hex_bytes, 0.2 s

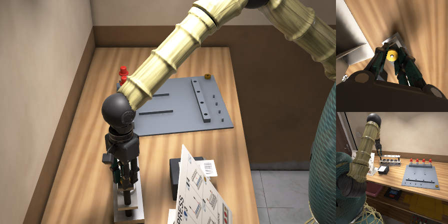R -135 913 953, 0 100 0, -74 0 68, 25. Base. Camera 1088, -1 59 81, 100 2 0

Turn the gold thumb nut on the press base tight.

8008008008127FB81BFF7800800800
